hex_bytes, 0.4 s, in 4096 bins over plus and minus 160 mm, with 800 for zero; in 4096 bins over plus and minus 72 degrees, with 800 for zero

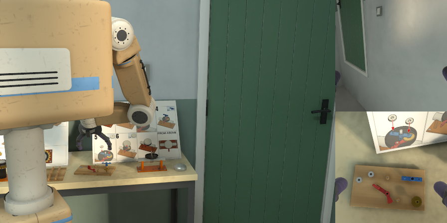R -309 443 1322, 3 87 48, 100 -1 -4, 112, tips 0 -65 147, 0 64 147. L -785 -64 966, 60 7 80, -80 4 60, 126, tips 0 75 146, 0 -74 147. Base. Camera 553, 0 21 98, 100 -1 0

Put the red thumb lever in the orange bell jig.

7D379685381975B6BB5118008697FD80073C7FE800800800800800800000800800800800800800800800800
